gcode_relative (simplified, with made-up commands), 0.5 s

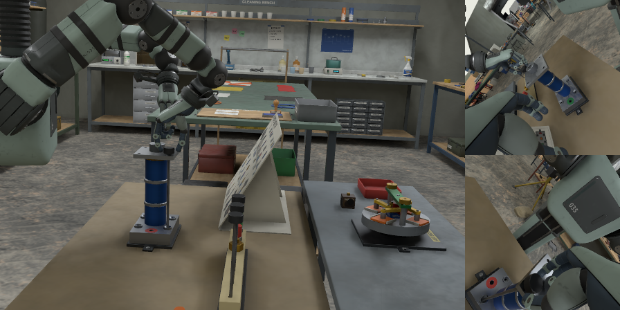R 396 -35 239, 0 0 -100, -99 13 0, 17, tips 13 19 104, 12 60 105, 5 36 62, -8 33 55. L 407 226 251, 0 0 -100, 0 100 0, 52, tips 12 -7 105, 20 -71 105, 5 -71 105, -9 -34 55. Base. Camera 264 -1320 502, 21 95 -21, 98 -21 4

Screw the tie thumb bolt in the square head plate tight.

T1 G91 G1 X0.2 Y-1.2 Z0.6 A-0.4 B0.4 C18.8 S17.4
T2 G91 G1 X0.0 Y-0.4 Z0.1 A0.0 B0.0 C0.0 S52.0
